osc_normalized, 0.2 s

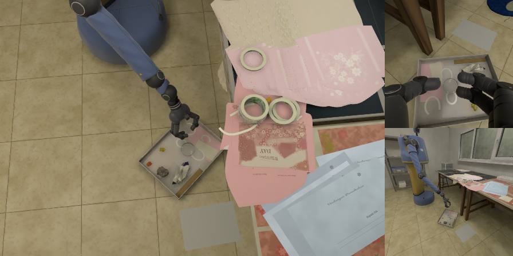R 825 -351 238, 57 -12 -81, -21 -98 0, 30, tips 0 -27 159, 15 25 160, -15 25 160. Camera 1173 -807 1894, -20 28 -94, 78 63 2

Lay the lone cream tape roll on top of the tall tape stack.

[-0.002, 0.002, 0.062, 0.000, 0.000, 0.000, 0.61, 0.000, 0.000, 0.000, 0.000, 0.000, 0.000, 0.000, 0.000, 0.000]
